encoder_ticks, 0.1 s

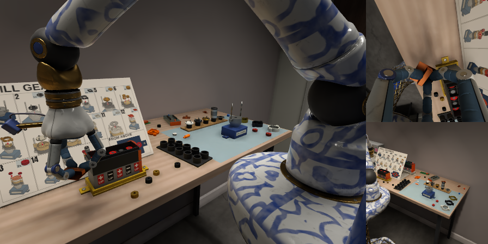R joints -69 41 -18 87 15 54 85, 350 438 95, 0 1 -100, 78 -62 0, 13, tips 0 -17 132, 11 8 132, -11 8 131. Torso joints 593. Base. Camera -84 436 332, 81 -50 -30, -52 -85 2
1263,2512,1838,3040,2218,2663,3011,13,0,-17,132,11,8,132,-11,8,131,593,0,0,2048

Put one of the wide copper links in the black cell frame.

1300,2481,1869,3023,2181,2702,2867,0,0,-12,130,10,3,130,-10,3,129,593,0,0,2048
